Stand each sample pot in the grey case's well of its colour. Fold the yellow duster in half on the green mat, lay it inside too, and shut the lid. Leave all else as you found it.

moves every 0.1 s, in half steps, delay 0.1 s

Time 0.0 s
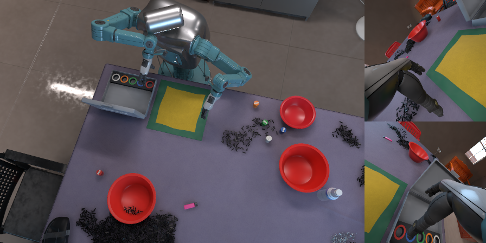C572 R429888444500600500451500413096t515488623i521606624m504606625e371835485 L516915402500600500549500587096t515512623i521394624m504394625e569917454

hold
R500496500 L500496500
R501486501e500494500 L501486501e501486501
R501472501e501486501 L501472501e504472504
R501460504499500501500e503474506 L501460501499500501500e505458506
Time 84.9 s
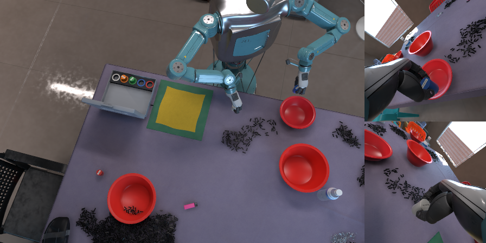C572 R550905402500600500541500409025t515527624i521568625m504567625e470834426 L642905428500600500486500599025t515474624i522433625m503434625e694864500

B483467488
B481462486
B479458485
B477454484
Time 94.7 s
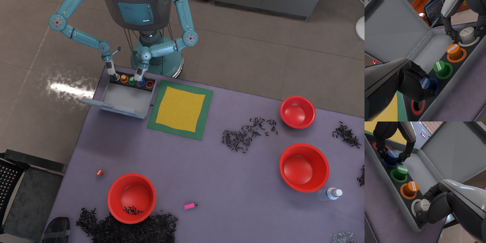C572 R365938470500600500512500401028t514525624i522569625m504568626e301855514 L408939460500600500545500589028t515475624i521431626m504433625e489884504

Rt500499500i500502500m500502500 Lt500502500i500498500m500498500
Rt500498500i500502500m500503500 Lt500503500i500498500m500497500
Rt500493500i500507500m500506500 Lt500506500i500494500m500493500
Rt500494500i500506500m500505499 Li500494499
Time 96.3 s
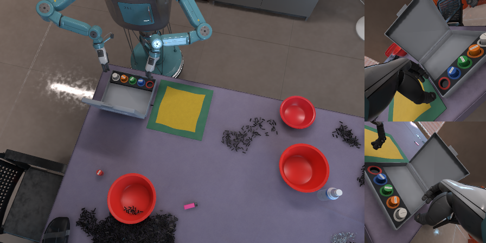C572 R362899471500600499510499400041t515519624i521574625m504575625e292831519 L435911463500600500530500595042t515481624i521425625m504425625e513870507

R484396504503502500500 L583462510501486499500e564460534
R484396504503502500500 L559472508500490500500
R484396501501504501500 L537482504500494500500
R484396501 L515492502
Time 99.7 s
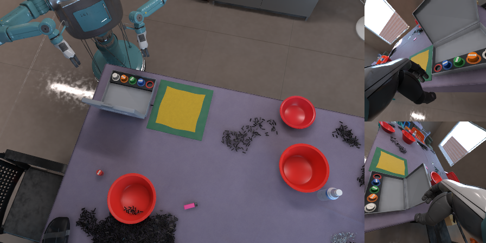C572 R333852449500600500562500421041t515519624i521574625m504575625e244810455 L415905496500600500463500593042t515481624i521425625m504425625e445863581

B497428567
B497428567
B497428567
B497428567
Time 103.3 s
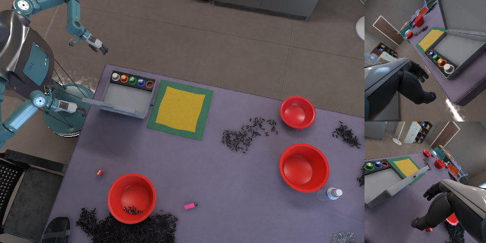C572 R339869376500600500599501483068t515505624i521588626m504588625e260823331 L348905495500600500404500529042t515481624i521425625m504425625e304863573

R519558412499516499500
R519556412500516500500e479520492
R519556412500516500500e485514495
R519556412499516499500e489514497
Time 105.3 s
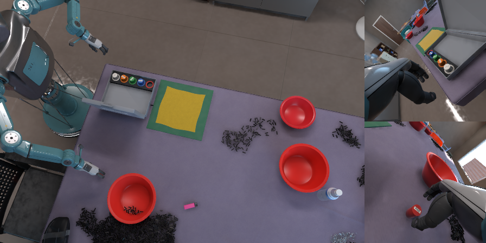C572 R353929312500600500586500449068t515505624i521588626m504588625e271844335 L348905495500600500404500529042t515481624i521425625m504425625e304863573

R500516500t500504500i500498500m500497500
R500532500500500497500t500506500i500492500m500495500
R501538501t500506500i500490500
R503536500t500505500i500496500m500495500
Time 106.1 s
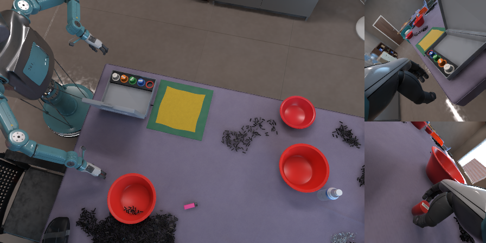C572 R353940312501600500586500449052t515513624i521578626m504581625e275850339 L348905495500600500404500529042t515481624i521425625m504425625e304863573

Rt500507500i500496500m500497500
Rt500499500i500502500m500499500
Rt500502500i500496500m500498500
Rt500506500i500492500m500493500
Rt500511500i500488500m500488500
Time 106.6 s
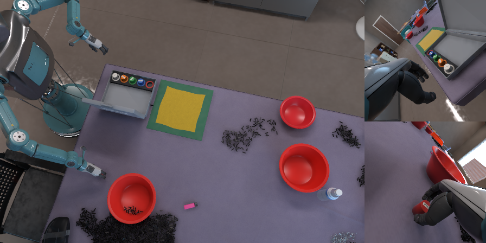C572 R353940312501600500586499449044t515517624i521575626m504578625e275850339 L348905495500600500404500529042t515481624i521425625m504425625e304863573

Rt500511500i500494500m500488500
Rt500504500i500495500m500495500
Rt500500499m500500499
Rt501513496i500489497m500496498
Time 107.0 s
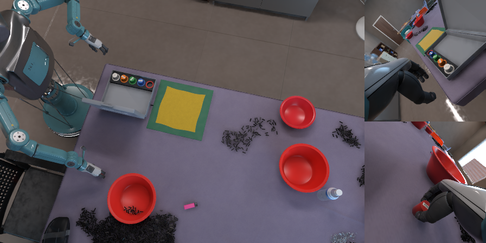C572 R353940312501600500586499449029t515524625i521567626m504568626e275850339 L348905495500600500404500529042t515481624i521425625m504425625e304863573

Rt502526492i499482494m500492497
R500496500t502527492
R500476500t502524493
R500452500m500492498
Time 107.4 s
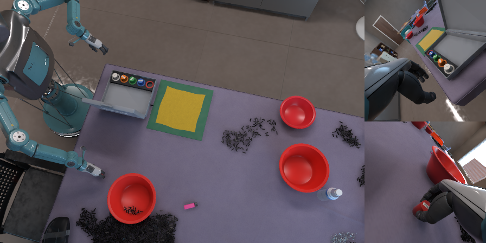C572 R353939312501600500586499449025t515526624i520565626m504567625e274849338 L348905495500600500404500529042t515481624i521425625m504425625e304864573

R498426504
R497408508t502523493i500485495m501493498
R495402521500496500500
R493402537501494501500t502525492i500483494m501492497
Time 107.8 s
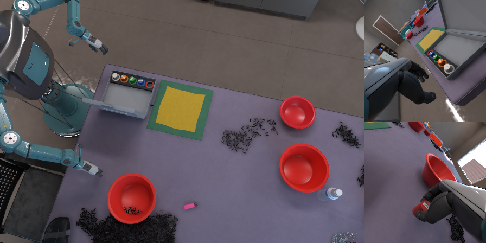C572 R353923313501600500586499449025t515526624i521565626m504567625e266840333 L348905495500600500404500529042t515481624i521425625m504425625e304863573

R488410552501492501500t503527491i499482494m500491497
R485418566500488500500t503528490i499481493
R482428577499486501500t503527491
R483436584500486503500i499482494e475476493
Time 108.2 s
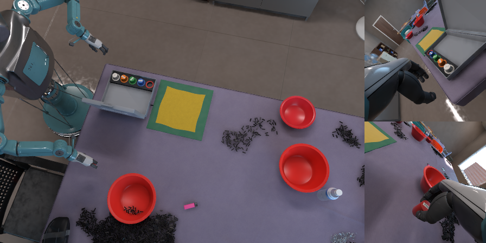C572 R350904325501600499589499455025t515526624i521564625m504567625e257834330 L348905495500600500404500529042t515481624i521425625m504425625e304863573

R483440587501486501500t502526492i499483494
R481442588501486501500t502524492m501492497
R481444588501486501500t502523493i499484495
R482442590501484501500t502522493i498485495m501493497
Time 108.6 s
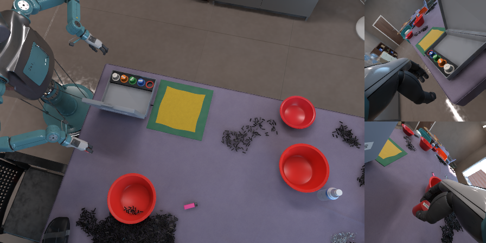C572 R346891343501600499594499465025t515526624i522564626m504567625e254831329 L348905495500600500404500529042t515481624i521425625m504425625e305864573

R482442590501484501500t502521494i498486496
R481442588501486501500t502520494i499486495m500493498
R481442588501486501500
R481442588501484501500e522468509 Le500498500
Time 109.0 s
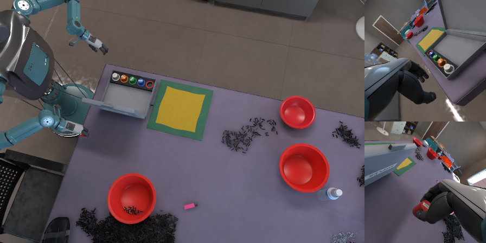C572 R342879362501600499597499475025t515526624i521565626m504568625e256827330 L348905495500600500404500529042t515481624i521425625m504425625e305864573

R481442588501484501500t502522493i499485495
R481442588500486503500
R483442587501486501500
R483442587501486501500t502519495i499487496
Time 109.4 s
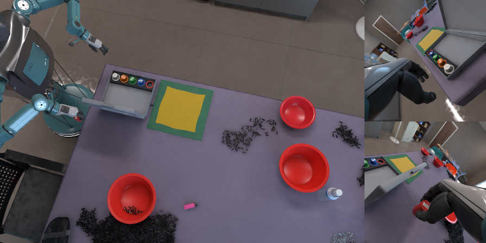C572 R338866381500600499599500486025t515526624i522565626m504568625e263820333 L348905495500600500404500529042t515481624i521425625m504425625e305863573

R481444583500486500500t502521494i499485495
R483448576500486500500t502516496i499488497m500494498
R486460559501490501500
R491474541501492501500e518472519
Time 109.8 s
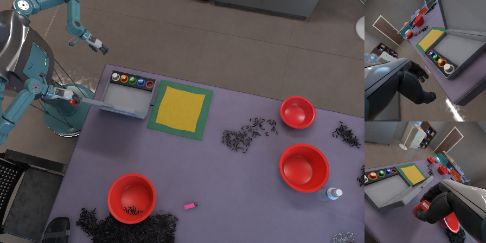C572 R335855398500600499600500496026t515526624i522565626m504567625e270812338 L348905495500600500404500529042t515481624i521425625m504425625e305863573

R498486521i499489496
Rm501495498
R500500500t501516496
hold
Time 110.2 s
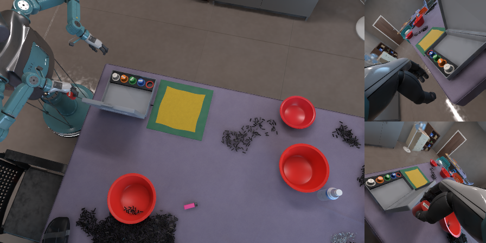C572 R334852402500600500600500498026t516525624i521564625m504567625e271810339 L348905495500600500404500529042t515481624i521425625m504425625e305863573

Rt502518495i499488496m500494498
Rt502519495 B500504497
B499510490
Ri499487496 B499517483
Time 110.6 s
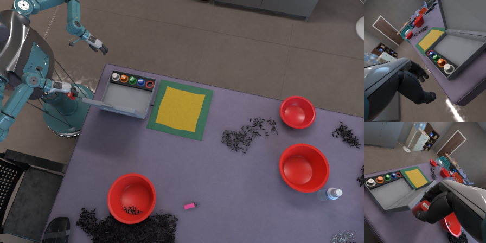C572 R333852402500600500600500497026t516525624i521564625m504567625e269810341 L348905496500600500405500530042t515481624i521425625m504425625e306863574

B498523477
B498530471
B498536465
B498542459
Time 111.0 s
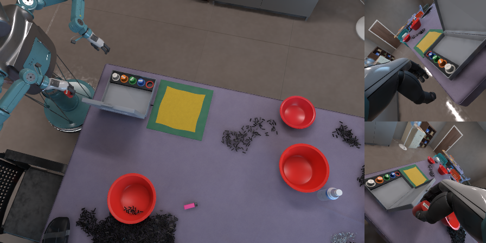C572 R328852406500600500599500488026t516525624i521564625m504567625e260810350 L352905498500600500408500539042t515481624i521425625m504425625e317863580

B497547454
B497551449
B498556445
B498560441
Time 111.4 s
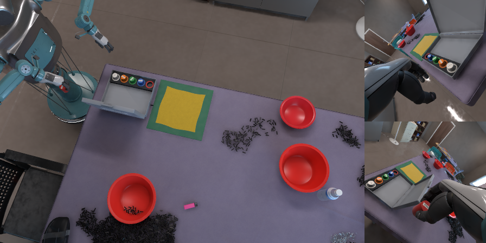C572 R321852414500600500596500473026t516525624i521564625m504567625e244810370 L358904501500600500415500553042t515481624i521425625m504425625e337863588

B498563437
B498566435
B498568433
B498569431
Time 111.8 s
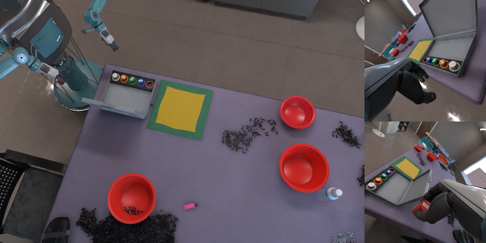C572 R314852427500600500589500454026t516525624i521564625m504567625e230810398 L368905504500600500427500569042t515481624i521425625m504425625e364863593

B498570430
B498571431
B498570432
B498568432
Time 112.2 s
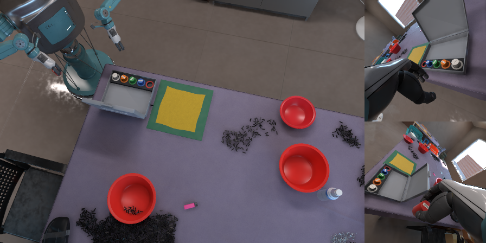C572 R309852441500600500577500436026t516525624i521564625m504567625e221810432 L379905505500600500444500583042t515481624i521425625m504425625e394863593

B498567434
B498564437
B498561440
B498557443
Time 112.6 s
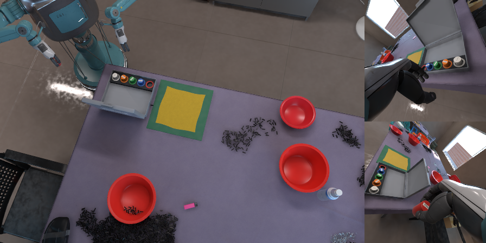C572 R307852455500600500563500422026t516525624i521564625m504567625e219810463 L388905504500600500461500592042t515481624i521425625m504425625e420863587

B498553447
Rt501519494 B498548452
B498543457
B498538463
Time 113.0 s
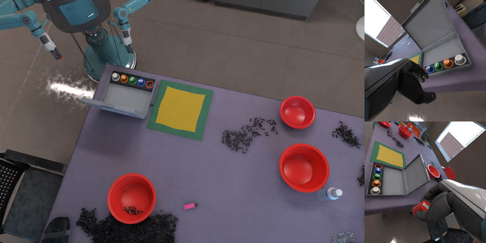C572 R308852465500600500550500413025t515526624i521565625m504567625e222810487 L395905501500600500476500597042t515481624i521425625m504425625e440863579

B498532469
Rt501521494i499486496m501493498 B498525475
B498518482
B499512488
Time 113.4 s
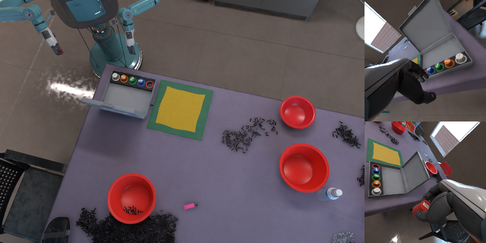C572 R309852471500600500543500410025t515526624i521565626m504567625e225810499 L399905500500600500484500599042t515481624i521425625m504425625e449863573

Ri500486495
B500503498
B502506497
B504513494
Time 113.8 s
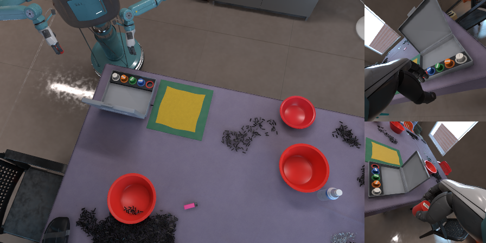C572 R309852471500600500542500409025t515526624i521564625m505567625e226810501 L400904499500600500485500599042t515481624i521425625m504425625e452863572

B506519492
B508524489
B510529486
B511534484
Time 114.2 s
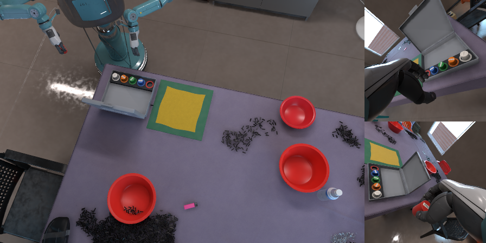C572 R316852471500600500539500408025t515526624i521564625m505567625e234810504 L407905496500600500488500599042t515481624i521425625m504425625e462863567

B513539482
B515544480
B517547478
B518551476
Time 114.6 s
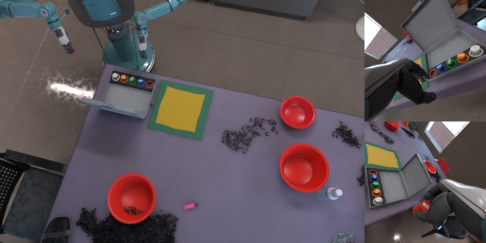C572 R329852471500600500533500406025t515526624i521564625m505567625e249810508 L422905490500600500494500600042t515481624i521425625m504425625e480863558

B519554475
B520558473
Rt503521494 B521560472
B522563471
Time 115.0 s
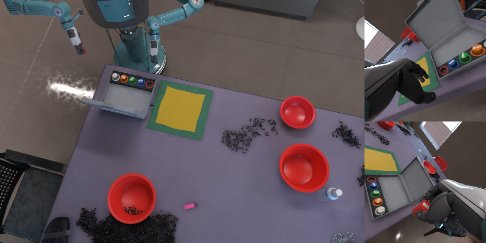C572 R346852469500600500525500403025t515526624i521564625m505567625e269810513 L440905481500600500503500600042t515481624i521425625m504425625e504863543

B523564470
B524566469
B524567469
B524567469
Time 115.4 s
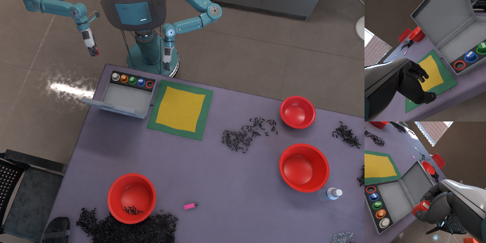C572 R366852465500600500516500401025t516526624i521564625m505567625e293810517 L460905468500600500512500599042t515481624i521425625m504425625e530863524

B524567469
B524567469
B523566469
B523565469
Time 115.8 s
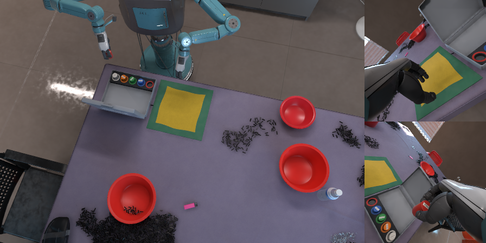C572 R385852460500600500506500400025t516526624i521564625m505567625e318810518 L480905453500600500522500598042t515481624i521425625m504425625e554863502

B522563470
B521560472
B520558473
B520555475
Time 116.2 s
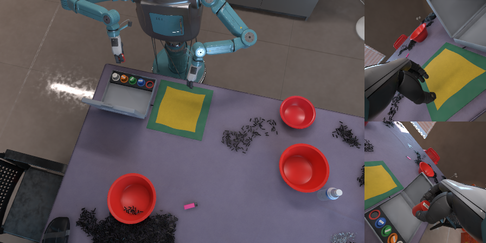C572 R402852453500600500497500400025t516526624i521564625m505567625e340810517 L496905438500600500530500595042t515481624i521425625m504425625e574863480

B518551476
B516548478
B515544480
B514539482
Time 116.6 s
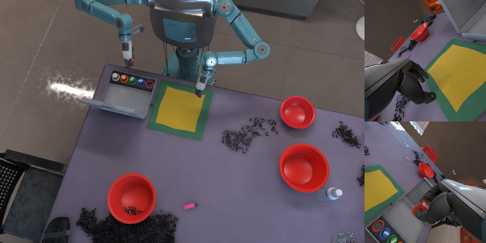C572 R415852447500600500490500400025t516526624i521564625m505567625e358810514 L508905425500600500537500593042t515481624i521425625m504425625e589863462

B512534484
B510529486
B508524489
B506519491
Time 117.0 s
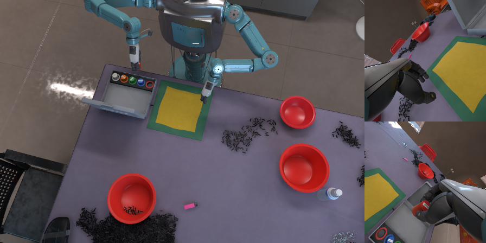C572 R423852442500600500486500401025t516526624i521564625m505567625e369810512 L514905416500600500541500591042t515481624i521425625m504425625e597863449

B504513494
B502508496
hold
hold
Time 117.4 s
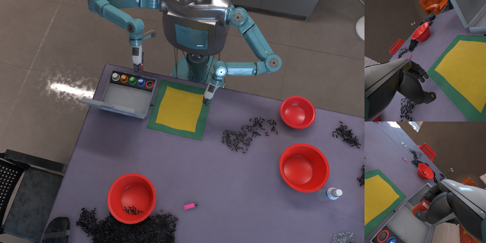C572 R425852441500600500484500401025t516526624i521564625m505567625e372810512 L516905414500600500542500591042t515481624i521425625m504425625e599863446

hold
hold
hold
R500522506500496500500
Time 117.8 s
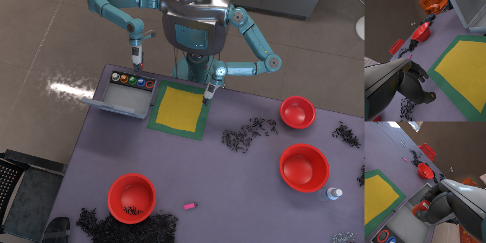C572 R425852441500600500484500401025t516526624i521564625m505567625e372810512 L516905414500600500542500591042t515481624i521425625m504425625e599863446

R500548511500492500500
R497574517500488500500
R498592521500484500500
R498602524500482500500
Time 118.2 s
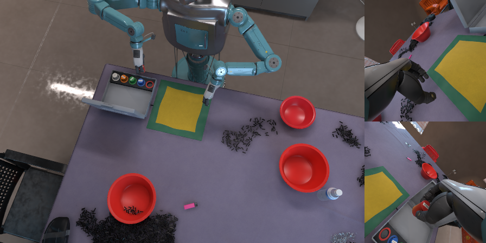C572 R425867444500600500493500400025t516526624i521564625m505567625e369818515 L516905414500600500542500591042t515481624i521425625m504425625e599863446

R498604524500484500500e484546521
R498604524500484500500
R499604525499482499500t503522494m500492497
R498606527499482499500t503525492i499484494m500491496
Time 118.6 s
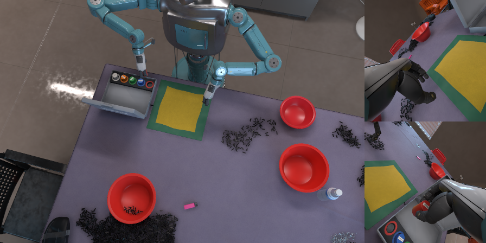C572 R424889449500600500506500400025t516526624i521564625m505567625e366829519 L516905414500600500542500591042t515481624i521425625m504425625e599864446

R496606525500482500500t503528491i499482494m500490496
R496604523500484500500t503529490i498481493
R498600521500486500500t503530489e500534503
R499586517500488500500t503529490
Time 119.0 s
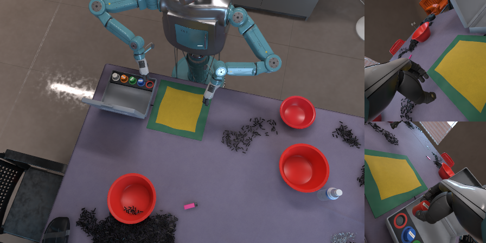C572 R424911454500600500518500402025t516526624i520564625m504566625e365838521 L516905414500600500542500591042t515481624i521425625m504425625e599863446

R500572511500492500500
R500562506500496500500t502527491i500482494
R500556503t501520494i501487496m501494498e506536495
R499548501t500517495i501489497m501495498e504534499
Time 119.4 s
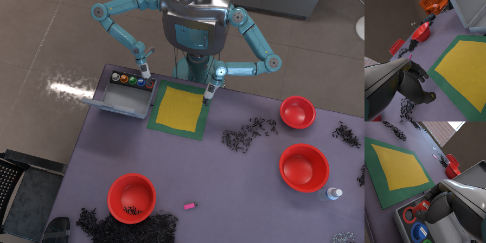C572 R424926456500600500522500402025t517526624i520564625m504566625e366845520 L516905414500600500542500591042t515481624i521425625m504425625e599863446

R499540501t500516496
R500522500i499490497m500495498
R500508500t500517495i499489496
R500502500t500519495i499488496m500494498
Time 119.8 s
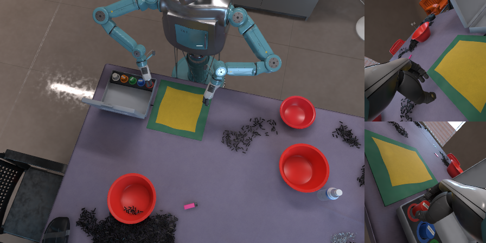C572 R424931456500600500522500402026t516525624i521564625m504567625e367848519 L516905414500600500542500591042t515481624i521425625m504425625e599864446

Rt501520495
Rt501522494i499486496m500493498
hold
hold
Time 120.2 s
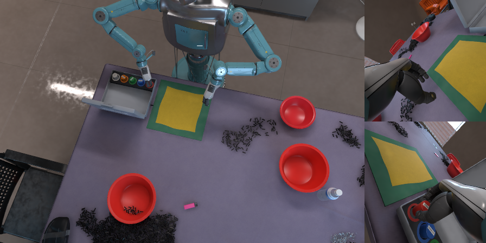C572 R424931456500600500522500402025t516526624i520565626m504567625e367848519 L516905414500600500542500591042t515481624i521425625m504425625e599864446

R500502500t501520494
R500506503
R500510503t501519495i500487496
R500510500
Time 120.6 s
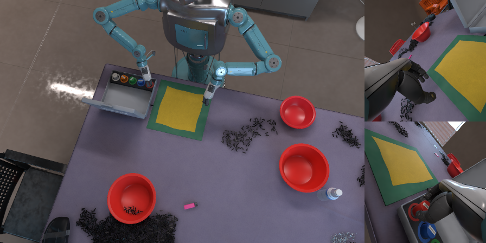C572 R424932456500600500522500402025t516526624i520565626m504567625e367849519 L516905414500600500542500591042t515481624i521425625m504425625e599864446

R500510500
R500510500t500518495i500488496m501494498e501514507
R500510500e502518511
R499510501e503516509
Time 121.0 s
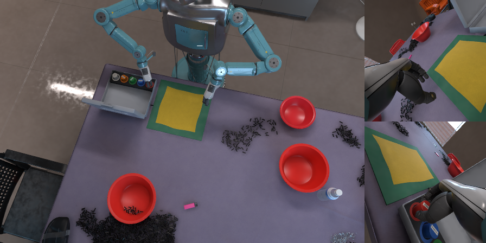C572 R424934456500600500522500402025t515526624i521564625m504567625e368851520 L516905414500600500542500591042t515481624i521425625m504425625e599863446

R499512501t501519494i499488496e501514507
R500512500t501518495e501514507
R500510500t502521493i499486495m500492497e503514509
R501510501t502520494e503514509
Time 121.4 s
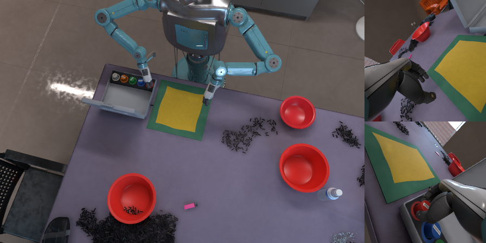C572 R424937456500600500522500402025t515526624i521564625m505568625e368854521 L516905414500600500542500591042t515481624i521425625m504425625e599863446

R501510501t502519494i499487496m500493497e503514509
R499510501t502521493i499486495m500492497e503514509
R499506501t502525492i499484495m501491497
Rt502524493
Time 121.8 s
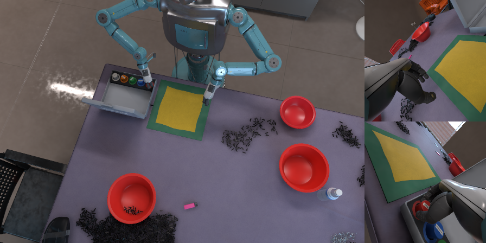C572 R424939456500600500522500402025t515526624i521564625m504567625e369857523 L516905414500600500542500591042t515481624i521425625m504425625e599863446

Rt503526492i499482494m501490497
Rt503529490i499481493m500489496
Rt502523493i499485495m500491497 Lt500503500i500497500m500497500
Rt501508498i499495498m500497499 Lt500509500i500491500m500491500
Rt500499500i500501500m500501500 Lt500510500i500490500m500490500
Rt500498500i500501500
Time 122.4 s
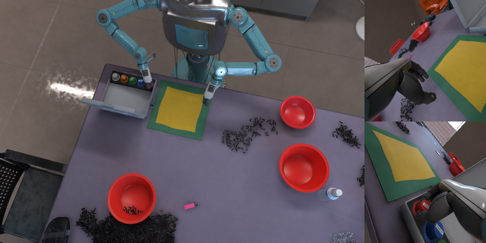C572 R424938456500600500522500402026t515526624i521565625m505568625e369857523 L516905414500600500542500591052t515486624i521419625m504420625e599863446

Rt500498500i500501500m500502500
Rt500498500i500502500m500502500
Rt500495500i500507500m500505500
Rt500493500i500511500m500508500
